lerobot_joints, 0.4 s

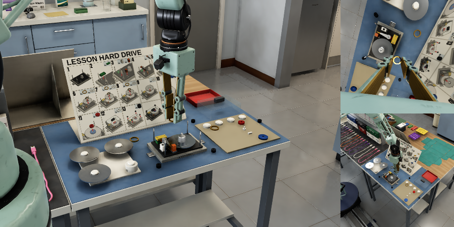R joints -16 56 100 0 23 24, 797 224 88, 1 1 -100, 14 99 1, 31. Torso joints 288. Base. Camera -110 -517 665, 69 57 -44, 64 -77 0
{"j1.pos": -16.2, "j2.pos": 55.8, "j3.pos": 100.3, "j4.pos": 0.4, "j5.pos": 23.0, "j6.pos": 23.9, "grip.pos": 18, "t1.pos": 287.8, "forward.pos": 0.0, "left.pos": 0.0, "turn_left.pos": 0.0}

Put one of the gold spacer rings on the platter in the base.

{"j1.pos": -12.6, "j2.pos": 54.7, "j3.pos": 106.1, "j4.pos": -0.1, "j5.pos": 19.2, "j6.pos": 20.8, "grip.pos": 11, "t1.pos": 287.6, "forward.pos": 0.1, "left.pos": -0.1, "turn_left.pos": 0.0}
